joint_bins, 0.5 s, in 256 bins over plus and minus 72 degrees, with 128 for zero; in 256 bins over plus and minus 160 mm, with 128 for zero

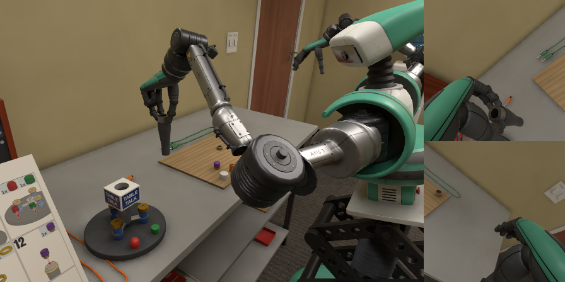R joints 62 118 -15 121 113 -74 21, 396 -376 300, 0 0 -100, 100 0 0, 96, tips 15 -12 123, 21 106 124, 4 106 125, -13 107 122, -28 104 102. L joints 93 75 -48 105 81 -87 23, 536 360 243, 0 -1 -100, -100 7 0, 21, tips 15 -27 124, 24 -62 125, 6 -64 125, -10 -42 56, -22 -42 51. Torso joints 157. Base. Camera 21 890 496, 51 -76 -40, -82 -57 4

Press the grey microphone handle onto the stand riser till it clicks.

128 128 128 128 128 128 128 255 128 128 128 128 128 128 128 128 128 128 128 128 128 128 128 127 142 135 109 134 125 107 18 130 128 128 128 128 128 128 128 128 128 127 127 128 128 128 128 128 128 128
